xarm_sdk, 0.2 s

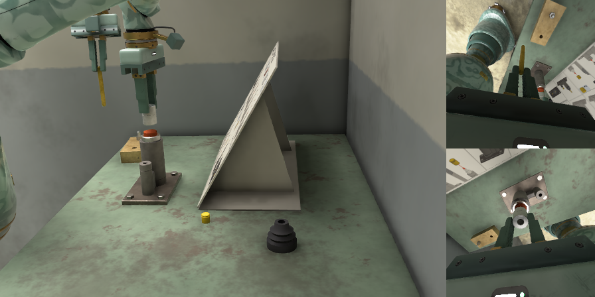R 424 -113 184, -1 0 -100, -80 -61 1, 27. L 421 127 244, -15 -22 -97, 83 -55 0, 9. Base. Camera -6 -985 400, 55 78 -31, 81 -59 -5
right.set_servo_cartesian([424.0, -113.0, 183.7, 179.6, 0.0, -52.7])
right.set_gripper_position(210)
left.set_servo_cartesian([420.8, 126.6, 244.0, -179.7, 15.1, 56.6])
left.set_gripper_position(70)
base.move(0.0, 0.0, 0.0)

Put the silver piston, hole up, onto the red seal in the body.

right.set_servo_cartesian([423.0, -112.9, 177.2, 179.6, 0.0, -52.7])
right.set_gripper_position(147)
left.set_servo_cartesian([420.7, 126.4, 244.3, -179.7, 15.1, 56.6])
left.set_gripper_position(1)
base.move(0.0, 0.1, 0.0)
